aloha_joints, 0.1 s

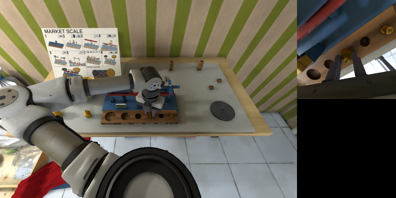R joints -67 99 93 137 86 82 -48, 568 -9 63, 0 0 -100, -37 -93 0, 27. Torso joints 651. Base. Head 0 52. Camera 245 0 585, 61 0 -79, 0 -100 0
[-1.170, 1.721, 1.615, 2.396, 1.502, 1.428, -0.836, 0.24, 0.651, 0.000, 0.000, 0.000, -0.002, 0.909]

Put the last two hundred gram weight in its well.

[-1.175, 1.735, 1.584, 2.396, 1.471, 1.439, -0.831, 0.24, 0.651, 0.000, 0.000, 0.000, -0.003, 0.909]
